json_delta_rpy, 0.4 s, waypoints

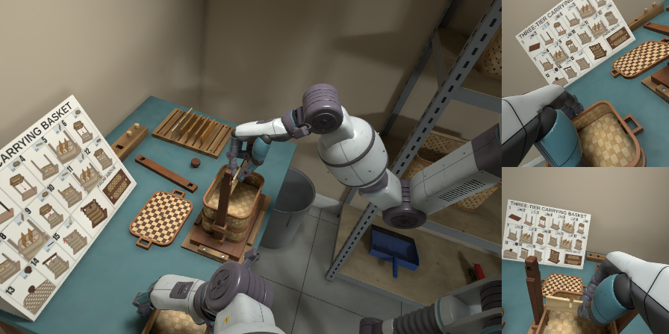R 599 -130 195, 11 33 -94, 97 -25 3, 0, tips 21 49 153, 24 69 155, 9 56 78. L 615 178 48, 0 0 -100, -100 0 0, 119, tips 23 24 147, 30 -116 154, 6 -115 154. Base. Camera 487 456 795, 10 -71 -69, -95 -28 15

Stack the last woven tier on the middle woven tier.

{"right": {"position": {"x": -0.6, "y": 0.1, "z": 0.5}, "rotation": {"roll": -0.4, "pitch": -0.2, "yaw": 0.0}, "thumb": {"thumb_x": 0.9, "thumb_y": 9.2, "thumb_z": -3.4}, "index": {"index_x": 1.1, "index_y": -8.6, "index_z": -3.1}, "middle": {"middle_x": 0.0, "middle_y": 0.0, "middle_z": -0.2}}, "left": {"position": {"x": 12.3, "y": 4.0, "z": 144.8}, "rotation": {"roll": -20.1, "pitch": 1.6, "yaw": -18.8}, "grip": 0.88, "thumb": {"thumb_x": -2.3, "thumb_y": -4.8, "thumb_z": 1.6}, "index": {"index_x": -0.2, "index_y": 4.2, "index_z": 0.2}, "middle": {"middle_x": 0.3, "middle_y": 10.5, "middle_z": -0.8}}, "base": {"forward": -0.2, "left": 0.0, "turn_left": 0.0}}
